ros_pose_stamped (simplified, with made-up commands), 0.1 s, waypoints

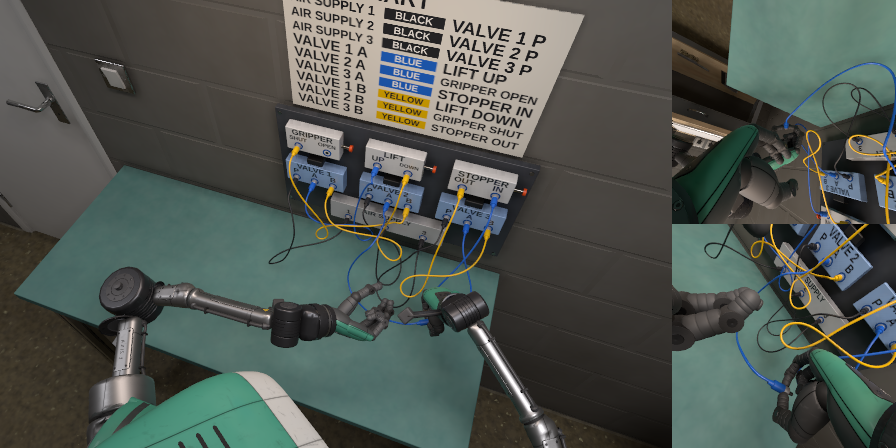R 533 -195 127, -14 -6 -99, 90 41 -16, 1, tips 18 35 105, 20 57 107, 7 45 63, -10 42 56, -22 41 51. L 497 -84 251, 89 -45 3, 24 54 81, 29, tips 15 -25 124, 23 -69 125, 6 -68 125, -10 -40 66, -21 -39 60. Base. Camera 47 -154 1104, 56 21 -80, 34 -94 -1
right_pose: {position: {x: 0.5333, y: -0.1949, z: 0.1275}, orientation: {x: -0.537, y: -0.840, z: 0.063, w: 0.045}}
right_gripper: {position: 0.0014}
right_thumb: {thumb_x: 0.0179, thumb_y: 0.0349, thumb_z: 0.1053}
right_index: {index_x: 0.0197, index_y: 0.0571, index_z: 0.1075}
right_middle: {middle_x: 0.0066, middle_y: 0.0454, middle_z: 0.0631}
right_ring: {ring_x: -0.0097, ring_y: 0.0423, ring_z: 0.0560}
right_little: {little_x: -0.0216, little_y: 0.0415, little_z: 0.0511}
left_pose: {position: {x: 0.4974, y: -0.0838, z: 0.2513}, orientation: {x: 0.451, y: 0.529, z: 0.167, w: 0.700}}
left_gripper: {position: 0.0290}
left_thumb: {thumb_x: 0.0149, thumb_y: -0.0248, thumb_z: 0.1243}
left_index: {index_x: 0.0233, index_y: -0.0690, index_z: 0.1252}
left_middle: {middle_x: 0.0061, middle_y: -0.0685, middle_z: 0.1253}
left_ring: {ring_x: -0.0096, ring_y: -0.0399, ring_z: 0.0657}
left_little: {little_x: -0.0213, little_y: -0.0394, little_z: 0.0595}
base: {forward: 0.0000, left: 0.0000, turn_left: 0.000}

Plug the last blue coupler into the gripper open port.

right_pose: {position: {x: 0.5514, y: -0.1566, z: 0.1675}, orientation: {x: -0.414, y: -0.902, z: 0.097, w: 0.070}}
right_gripper: {position: 0.0000}
right_thumb: {thumb_x: 0.0189, thumb_y: 0.0439, thumb_z: 0.1013}
right_index: {index_x: 0.0206, index_y: 0.0481, index_z: 0.1025}
right_middle: {middle_x: 0.0066, middle_y: 0.0440, middle_z: 0.0642}
right_ring: {ring_x: -0.0098, ring_y: 0.0425, ring_z: 0.0557}
right_little: {little_x: -0.0213, little_y: 0.0415, little_z: 0.0511}
left_pose: {position: {x: 0.4984, y: -0.0842, z: 0.2514}, orientation: {x: 0.449, y: 0.531, z: 0.170, w: 0.699}}
left_gripper: {position: 0.0301}
left_thumb: {thumb_x: 0.0150, thumb_y: -0.0246, thumb_z: 0.1243}
left_index: {index_x: 0.0233, index_y: -0.0689, index_z: 0.1252}
left_middle: {middle_x: 0.0061, middle_y: -0.0692, middle_z: 0.1253}
left_little: {little_x: -0.0211, little_y: -0.0394, little_z: 0.0596}
base: {forward: 0.0000, left: -0.0004, turn_left: 0.000}
